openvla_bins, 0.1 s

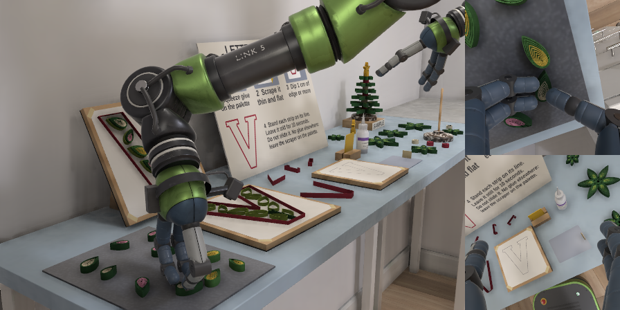R 387 -175 1191, -46 65 60, 84 10 54, 126, tips 0 -75 146, 12 74 147, -12 74 147. L -58 163 662, 4 98 17, 42 14 -90, 7, tips 0 12 130, 12 -12 131, -12 -12 131. Base. Camera 330, -1 -97 -24

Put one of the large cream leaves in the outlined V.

128 128 128 128 128 128 255 128 128 128 128 128 128 128 128 128 128 127 127 128 128 128 0 128 128 128 128 128 128 128 128 128 128 128 128
